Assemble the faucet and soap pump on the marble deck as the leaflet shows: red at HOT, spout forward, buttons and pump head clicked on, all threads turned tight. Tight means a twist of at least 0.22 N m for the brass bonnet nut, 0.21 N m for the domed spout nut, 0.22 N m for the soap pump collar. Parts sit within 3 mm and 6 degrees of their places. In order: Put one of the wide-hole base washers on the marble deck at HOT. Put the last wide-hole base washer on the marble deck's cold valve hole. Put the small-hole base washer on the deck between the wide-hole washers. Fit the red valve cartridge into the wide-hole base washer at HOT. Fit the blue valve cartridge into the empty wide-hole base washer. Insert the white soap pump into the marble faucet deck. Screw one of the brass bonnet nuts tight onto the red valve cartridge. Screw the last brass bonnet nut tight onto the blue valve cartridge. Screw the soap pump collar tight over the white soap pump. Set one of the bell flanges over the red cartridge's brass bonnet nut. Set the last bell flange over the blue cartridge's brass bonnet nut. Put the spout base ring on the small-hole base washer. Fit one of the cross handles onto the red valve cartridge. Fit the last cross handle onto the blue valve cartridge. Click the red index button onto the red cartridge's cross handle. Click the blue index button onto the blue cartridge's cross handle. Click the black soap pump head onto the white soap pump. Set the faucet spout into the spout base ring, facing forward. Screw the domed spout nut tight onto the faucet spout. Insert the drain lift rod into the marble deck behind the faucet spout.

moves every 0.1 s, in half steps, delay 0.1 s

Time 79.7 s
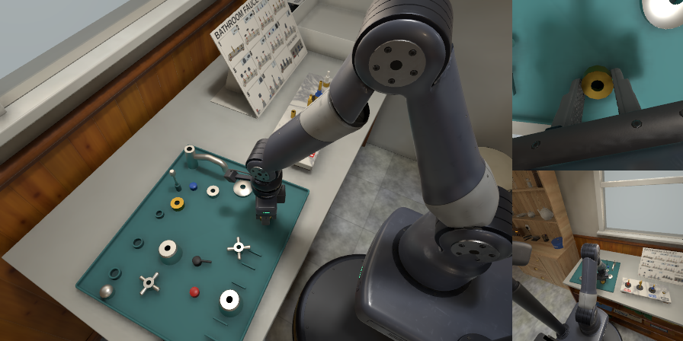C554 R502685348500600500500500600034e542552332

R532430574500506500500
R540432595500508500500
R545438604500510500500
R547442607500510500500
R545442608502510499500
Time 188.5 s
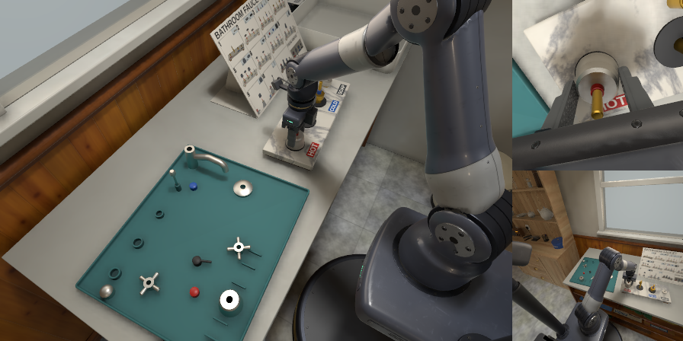C554 R525674404501600500550500587051e560552357

hold
hold
R500496500
R502482499
R502464499
R502448499
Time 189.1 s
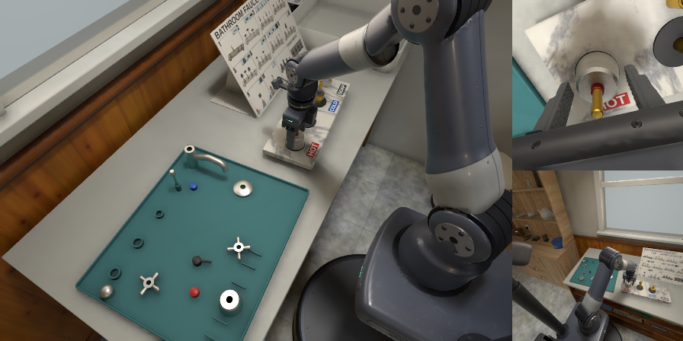C554 R525672404501600500550500587064e560552356

R501438497
R494434482
R487436461500500500508
R472462426
R461490395
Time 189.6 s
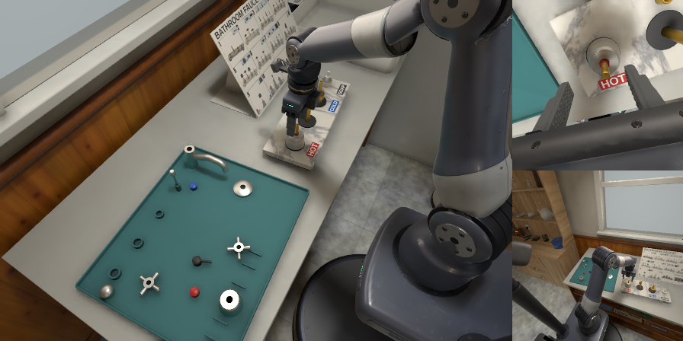C554 R524656400501600500550499587068e565545347

R457506379500498500500
R454510379498496501500
R453514377
R453514377498498501500
R453514377498498501500
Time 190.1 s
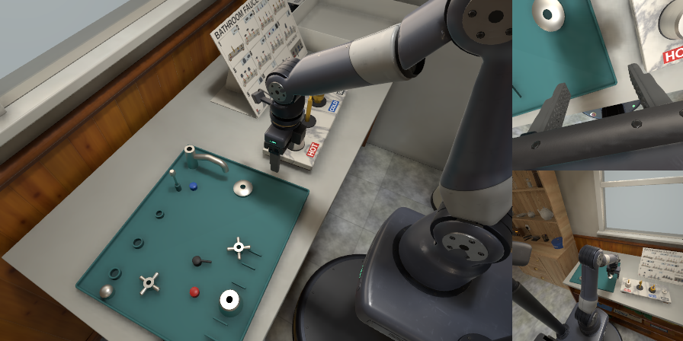C554 R512657369501600501548499588072e563541332

R453514377498498501500
R454514379498496501500
R454512379
R453512377498498501500
R453514377498498501500
